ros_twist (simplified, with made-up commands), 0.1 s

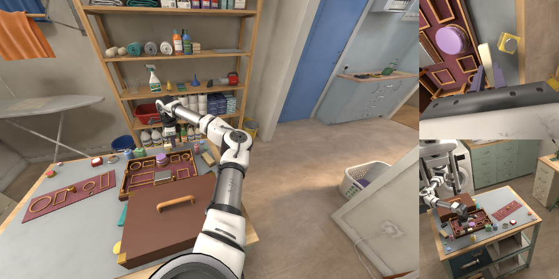R 849 16 90, 1 1 -100, 100 -3 0, 19. Base. Camera 253 -22 569, 75 -20 -62, -26 -97 0

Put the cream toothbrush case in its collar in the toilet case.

twist: {linear: {x: -0.154, y: 0.139, z: 0.079}, angular: {x: 0.01, y: -0.02, z: 0.04}}
gripper: {position: 0.009}
cmd_vel: {linear: {x: 0.000, y: 0.000}, angular: {z: 0.00}}
